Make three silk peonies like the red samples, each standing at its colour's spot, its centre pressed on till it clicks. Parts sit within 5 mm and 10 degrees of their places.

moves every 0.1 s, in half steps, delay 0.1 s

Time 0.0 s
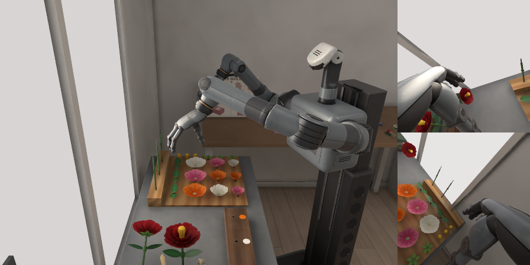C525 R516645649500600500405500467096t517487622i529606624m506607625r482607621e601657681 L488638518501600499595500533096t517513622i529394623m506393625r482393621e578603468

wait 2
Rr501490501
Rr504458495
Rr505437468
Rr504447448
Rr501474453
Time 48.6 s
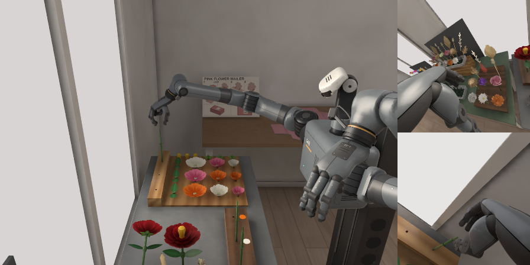C525 R451661624501600501400501500028t517525623i526569625m506569624r487540567e561636624 L568612399500600500580500560096t517513622i529394623m506393625r482393621e649626403

hold
hold
hold
R500512500
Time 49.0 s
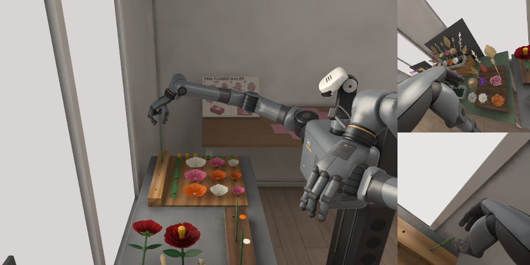C525 R451661625501600501400501500028t517525623i526569625m506569624r487540567e561636624 L568612399500600500580500560096t517513622i529394623m506393625r482393621e649626403

R500526500
R503540499
R503544499
R502546501e508510511
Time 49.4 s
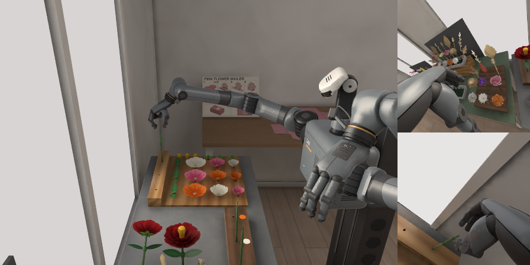C525 R451668625501600501400501500028t517525623i526569625m506569624r487540567e563639626 L568612399500600500580500560096t517513622i529394623m506393625r482393621e649626403

R500542500
R500538500
R501538498t500502500i500497500m500498500
R500530500t500504500i500495500m500495500
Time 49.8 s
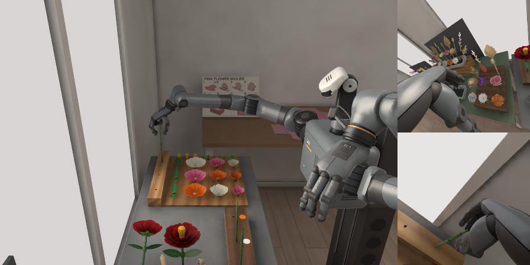C525 R451676625501600501400501500028t517525623i526569625m506569624r487540567e564640627 L568612399500600500580500560096t517513622i529394623m506393625r482393621e649626403

R500520500i500495500
R500510500t500504500i499495500m500495500
Rt500503500i499495500m500495500
Rt500503500i499495500m500495500
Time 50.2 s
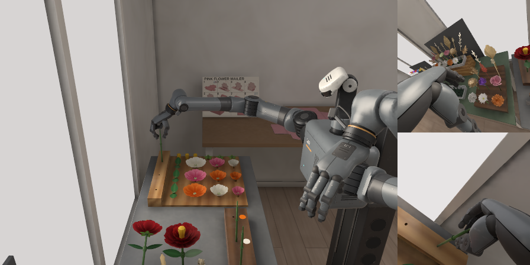C525 R451680625501600501400501500016t517529623i525563625m506562624r487540567e564642628 L568612399500600500580500560096t517513622i529394623m506393625r482393621e649626403

Rt500503500i499494500m500495500
Rt500503500i499494500m500495500
Rt500504500i499494499m500495500
Rt500504500i499494499m500495500
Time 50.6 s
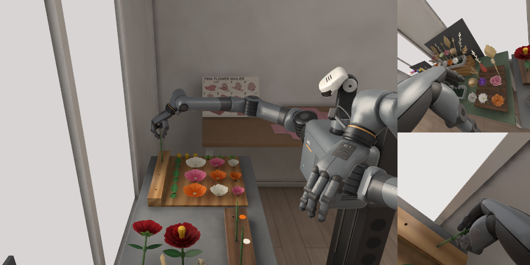C525 R451680625501600501400501500008t517532623i524557625m506557625r487540567e564642628 L568612399500600500580500560096t517513622i529394623m506393625r482393621e649626403

Rt500504500m500495500
Rt500504500
Rt500499500i500501500m500499500
Rt500503499i500499499m500499499r500500498
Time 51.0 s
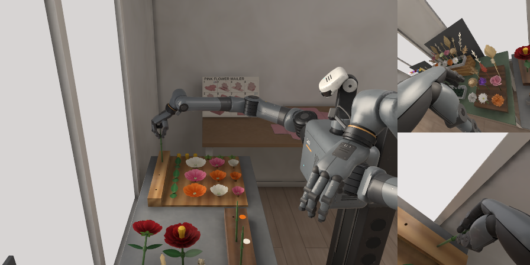C525 R451680625501600501400501500000t517536624i524553624m506552625r487540567e564642628 L568612399500600500580500560096t517513622i529394623m506393625r482393621e649626403

Rr500500497
Rt500504499i500497500m500499499
R500492500r500500497
R500482500m500499500
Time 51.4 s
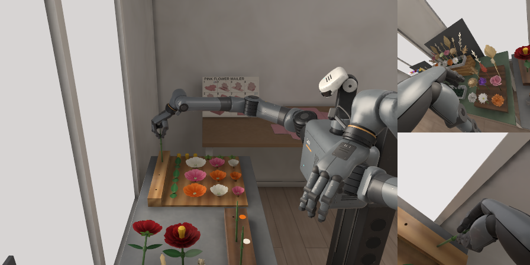C525 R451680625501600501400501500000t516537623i524553625m506551624r487540564e564642628 L568612399500600500580500560096t517513622i529394623m506393625r482393621e649626403

R500468500r500501498
R500462500i500498499
R501458498t501503499m500498499r500501499
R501458498
